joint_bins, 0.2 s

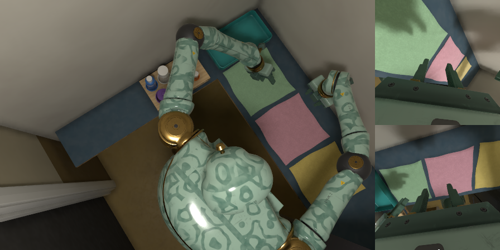R joints 95 -3 -114 51 -98 87 -145, 546 -1 241, 0 0 -100, -17 -98 0, 46. L joints 88 43 -124 87 130 -25 38, 507 178 144, 23 -55 -80, 20 -78 59, 43. Torso joints 447. Base. Camera -31 123 1472, 11 11 -99, 73 -68 1

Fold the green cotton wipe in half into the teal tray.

129 128 128 129 128 129 128 107 139 124 120 132 109 107 153 100 126 128 128 128
